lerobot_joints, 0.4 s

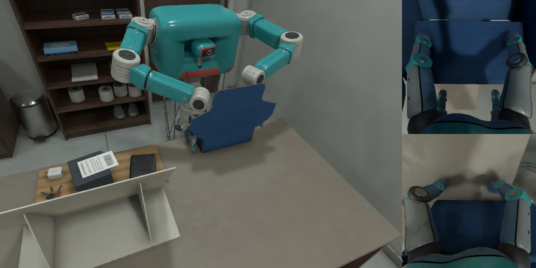R joints 81 43 -86 86 90 -72 -77, 504 -168 833, 0 3 -100, -71 70 2, 89, tips 0 -51 124, 45 0 123, 0 52 122, -55 0 123. L joints 89 29 -83 82 -89 82 -64, 481 61 879, 0 3 -100, -70 -71 -3, 126, tips 0 74 123, 75 0 123, 0 -73 123, -73 0 123. Torso joints 411. Base. Camera 1187 -490 1531, -68 33 -65, 39 92 6
{"right_j1.pos": 81.1, "right_j2.pos": 43.4, "right_j3.pos": -85.7, "right_j4.pos": 86.2, "right_j5.pos": 89.9, "right_j6.pos": -72.5, "right_j7.pos": -76.8, "right_grip.pos": 71, "right_thumb_x.pos": 0.0, "right_thumb_y.pos": -51.0, "right_thumb_z.pos": 123.5, "right_index_x.pos": 45.3, "right_index_y.pos": 0.0, "right_index_z.pos": 123.0, "right_middle_x.pos": 0.0, "right_middle_y.pos": 51.6, "right_middle_z.pos": 122.3, "right_ring_x.pos": -54.5, "right_ring_y.pos": 0.0, "right_ring_z.pos": 122.9, "left_j1.pos": 88.6, "left_j2.pos": 28.8, "left_j3.pos": -82.6, "left_j4.pos": 82.2, "left_j5.pos": -89.2, "left_j6.pos": 81.8, "left_j7.pos": -64.2, "left_grip.pos": 100, "left_thumb_x.pos": 0.0, "left_thumb_y.pos": 74.0, "left_thumb_z.pos": 122.7, "left_index_x.pos": 74.9, "left_index_y.pos": 0.0, "left_index_z.pos": 122.6, "left_middle_x.pos": 0.0, "left_middle_y.pos": -72.9, "left_middle_z.pos": 123.2, "left_ring_x.pos": -72.7, "left_ring_y.pos": 0.0, "left_ring_z.pos": 123.4, "t1.pos": 411.0, "forward.pos": 0.0, "left.pos": 0.0, "turn_left.pos": 0.0}

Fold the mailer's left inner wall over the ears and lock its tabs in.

{"right_j1.pos": 80.4, "right_j2.pos": 42.4, "right_j3.pos": -86.9, "right_j4.pos": 85.3, "right_j5.pos": 88.7, "right_j6.pos": -72.3, "right_j7.pos": -76.4, "right_grip.pos": 79, "right_thumb_x.pos": 0.0, "right_thumb_y.pos": -54.7, "right_thumb_z.pos": 123.4, "right_index_x.pos": 63.0, "right_index_y.pos": 0.0, "right_index_z.pos": 122.0, "right_middle_x.pos": 0.0, "right_middle_y.pos": 57.8, "right_middle_z.pos": 124.3, "right_ring_x.pos": -54.5, "right_ring_y.pos": 0.0, "right_ring_z.pos": 123.9, "left_j1.pos": 86.2, "left_j2.pos": 28.4, "left_j3.pos": -83.2, "left_j4.pos": 81.6, "left_j5.pos": -90.8, "left_j6.pos": 78.9, "left_j7.pos": -64.8, "left_grip.pos": 100, "left_thumb_x.pos": 0.0, "left_thumb_y.pos": 71.9, "left_thumb_z.pos": 123.8, "left_index_x.pos": 71.5, "left_index_y.pos": 0.0, "left_index_z.pos": 123.8, "left_middle_x.pos": 0.0, "left_middle_y.pos": -72.8, "left_middle_z.pos": 123.3, "left_ring_x.pos": -72.1, "left_ring_y.pos": 0.0, "left_ring_z.pos": 123.4, "t1.pos": 410.3, "forward.pos": -0.1, "left.pos": 0.0, "turn_left.pos": 0.0}
